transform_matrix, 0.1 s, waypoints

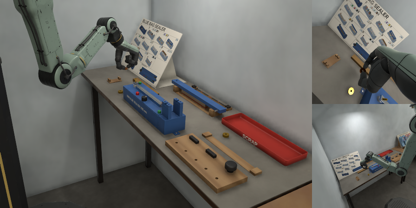R 541 205 106, -3 1 -100, 99 13 -3, 5, tips 22 38 129, 25 71 130, 8 53 76, -13 52 68. Base. Camera -225 -1154 671, 51 74 -43, 83 -56 2
matrix: -0.134 0.991 -0.026 0.541 0.991 0.134 0.006 0.205 0.009 -0.025 -1.000 0.106; gripper: 0.005; thumb: 0.022 0.038 0.129; index: 0.025 0.071 0.130; middle: 0.008 0.053 0.076; ring: -0.013 0.052 0.068
base: 0.000 0.000 0.000

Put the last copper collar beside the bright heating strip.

matrix: -0.127 0.991 -0.032 0.533 0.992 0.127 -0.005 0.152 -0.001 -0.032 -0.999 0.116; gripper: 0.000; thumb: 0.023 0.042 0.127; index: 0.025 0.067 0.128; ring: -0.013 0.051 0.068
base: -0.001 0.000 0.000
